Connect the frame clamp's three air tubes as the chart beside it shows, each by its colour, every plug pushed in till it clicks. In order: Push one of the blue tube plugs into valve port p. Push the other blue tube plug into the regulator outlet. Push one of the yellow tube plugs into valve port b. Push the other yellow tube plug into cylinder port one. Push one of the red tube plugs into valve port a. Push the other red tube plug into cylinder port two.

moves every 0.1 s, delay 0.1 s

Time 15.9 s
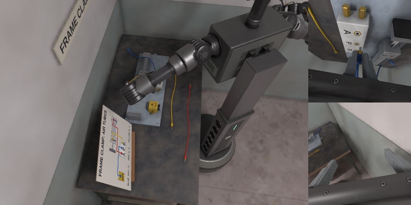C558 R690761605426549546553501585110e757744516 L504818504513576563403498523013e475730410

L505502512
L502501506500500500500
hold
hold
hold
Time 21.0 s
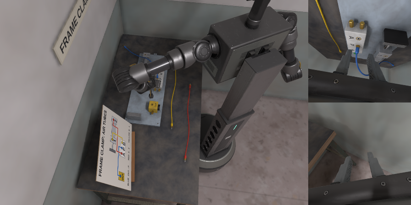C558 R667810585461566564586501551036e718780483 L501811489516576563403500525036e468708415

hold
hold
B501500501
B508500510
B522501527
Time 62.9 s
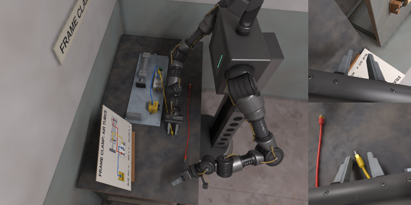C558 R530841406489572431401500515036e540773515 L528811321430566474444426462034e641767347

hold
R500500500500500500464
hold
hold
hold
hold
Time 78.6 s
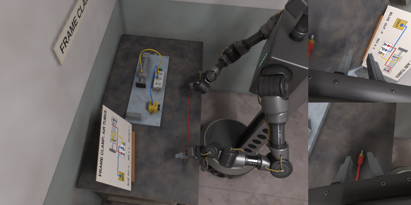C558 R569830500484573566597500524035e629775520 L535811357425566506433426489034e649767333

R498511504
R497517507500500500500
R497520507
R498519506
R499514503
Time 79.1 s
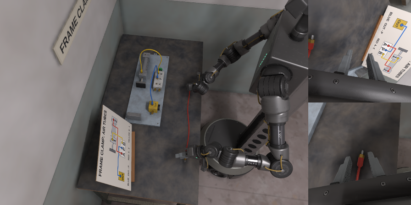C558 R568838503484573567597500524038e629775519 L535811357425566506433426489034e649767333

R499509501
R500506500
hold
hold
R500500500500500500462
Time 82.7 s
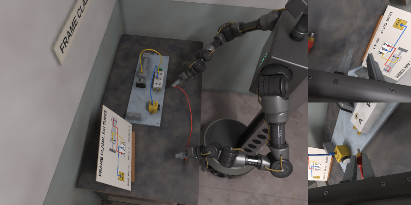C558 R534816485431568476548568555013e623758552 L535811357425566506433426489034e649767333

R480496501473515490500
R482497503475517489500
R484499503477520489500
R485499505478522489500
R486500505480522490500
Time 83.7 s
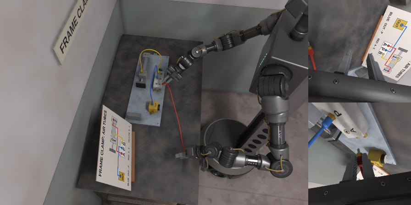C558 R516815489432567470569545444013e622766535 L535811357425566506433426489034e649767333

R489502508482525492500
R489502508483524492500
R490502508484523494500
R491503509484522495500
R492504509486520496500
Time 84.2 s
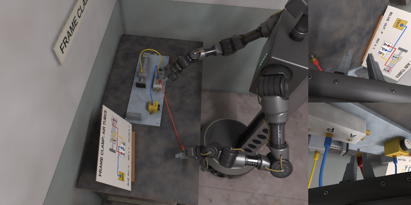C558 R511817493430567478544517412013e622768528 L535811357425566506433426489034e649767333

R491504510489519497500
R492505511493517497500
R494504509496513498500
R495502507498509499500
R498501504499505500500
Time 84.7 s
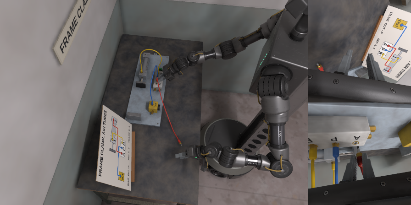C558 R507819498428568488516501401013e621768521 L535811357425566506433426489034e649767333

hold
hold
hold
hold
hold
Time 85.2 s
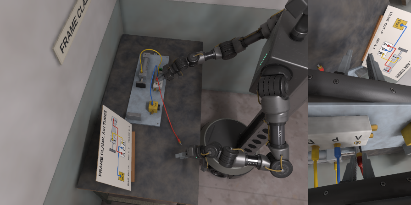C558 R506819498427568490514500401013e621767520 L535811357425566506433426489034e649767333

hold
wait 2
R500502500
R500505500
R500507500
R500508500
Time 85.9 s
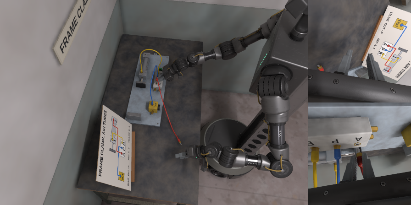C558 R506821498428568490514500401013e620767520 L535811357425566506433426489034e649767333

R500508500
R501510501
R501510501
R502511500
R502512500
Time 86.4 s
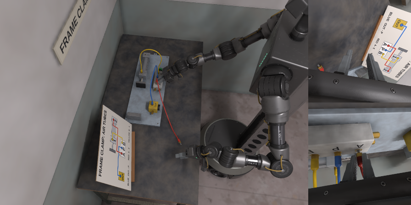C558 R506825498427567490514500401013e620766518 L535810357425566506433426489034e649767333

R503512500
R503514501
R503515501
hold
R502512501
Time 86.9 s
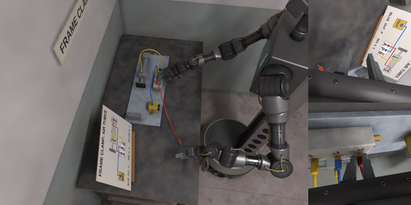C558 R506826498425566490514500401013e619766518 L535811357425566506434426489034e649767333

hold
R501511500
R500506500
R500501500
R500499500
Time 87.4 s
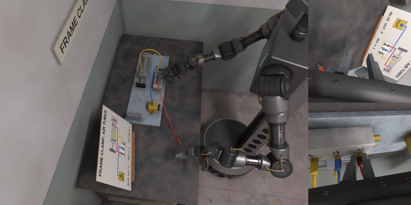C558 R506826498427567490514500401013e619766518 L535811357425566506433426489034e649767333

R500498500
hold
hold
R500499500
hold
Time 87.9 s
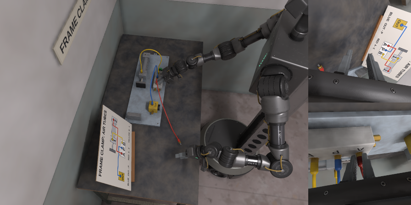C558 R506826498428569490514500401013e619766518 L535811357426566506433426489034e649767333

hold
hold
hold
R500499500500500500506
hold
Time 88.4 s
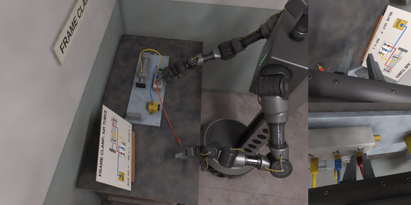C558 R506826498428568490514500401013e619766518 L535811357425566506433426489034e649767333

R500499500500500500515
R501499500
R507499501500500500506
R518495503
R527489504e532527519
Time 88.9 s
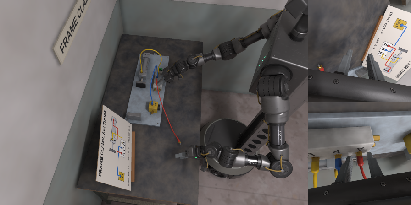C558 R509825498428568490514500401033e623770520 L535811357426566506433426489034e649767333

R532484505e535526521
R534477505
R534471504502498501500
R531470502506493501503
R526476499514484502500
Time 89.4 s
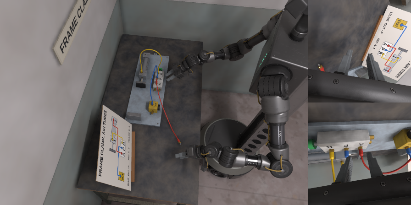C558 R526812500427568490518504402034e640781530 L535811357425566506433426489034e649767333

R520483497520476503500
R516489496523472504500
R513491497524471505500
R512491496525470505500
R512492496525470506500
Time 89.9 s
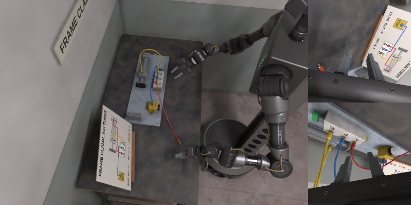C558 R535806499428568484554539426036e642779541 L535811357425566506433426489034e649767333

R512492496525470506500
R513492496524470506500
R513492497524471507500
R512492497524471508500
R512492496524470508500
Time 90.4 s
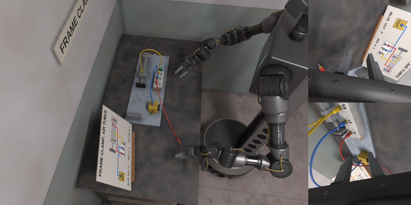C558 R541802497431568477572568487036e638771554 L535811357425566506433426489034e649767333

R513492496523470508500
R513492496523471509500
R513492496522471509500
R513492496522471510500
R512492496522471510500
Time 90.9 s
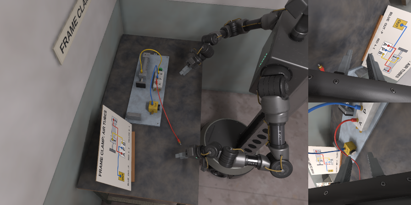C558 R549797495434569469544569558036e635759566 L535811357425566506433426489034e649767333

R513492496522470511500
R513492496522470511500
R513493497522471512500
R512492496521471512500
R513493496521471512500
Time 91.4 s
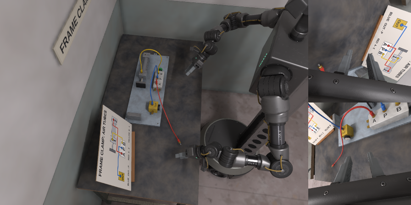C558 R555793493438569463496544590036e633752572 L535811357425566506433426489034e649767333

R513493497520471513500
R512493496519472513500
R511493497517476511500
R512493497513481509500
R510495498508488506500
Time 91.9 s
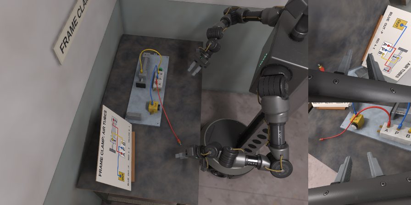C558 R561789491442570458446506584036e631744577 L535811357425566506433426489034e649767333

R506498499503494502500
R502499499
R500500500500500500500
hold
R500500500
B501500502
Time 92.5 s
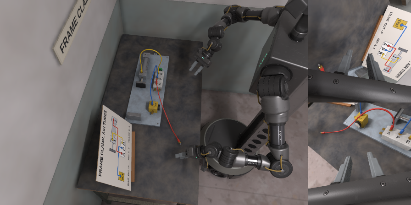C558 R564788490443570456439500579036e631743578 L535811357425566506433426489034e649767333

B503500511
B506500525
R499500499 L500501499 B510500540
R498500498 B514501551
B516501561
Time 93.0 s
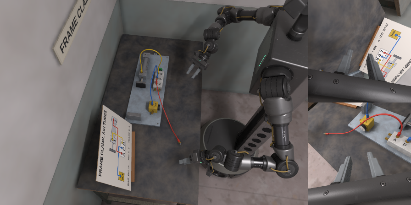C558 R556788479448570450431500572036e613743574 L543811344425566497435426482034e658767333

L500500499 B518501567
B519501571
B519501572
R501500499 B518501570
B517501564
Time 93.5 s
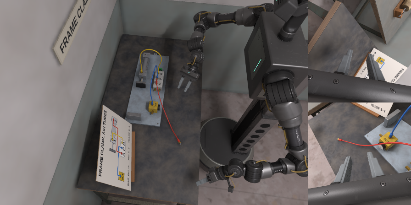C558 R542788450463570438414500551036e572743556 L565811316429566478442426466034e680767336

B515501556
R500500501 B512501544
B508500531
L500499501 B504500516
R501499503 L499499502
